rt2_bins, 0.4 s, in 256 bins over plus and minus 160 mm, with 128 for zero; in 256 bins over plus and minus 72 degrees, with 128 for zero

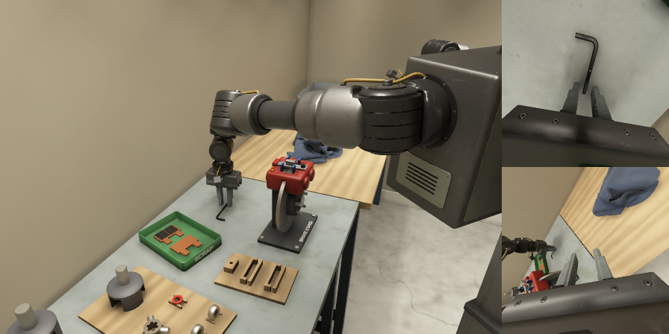R 553 -110 278, 50 51 -70, 20 -85 -48, 30. L 620 386 17, 0 0 -100, 69 73 0, 22. Base. Camera -367 682 687, 82 -33 -46, -38 -92 -3

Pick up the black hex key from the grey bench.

0 128 128 128 128 128 128 185 128 128 123 128 128 128 204 128 128 128
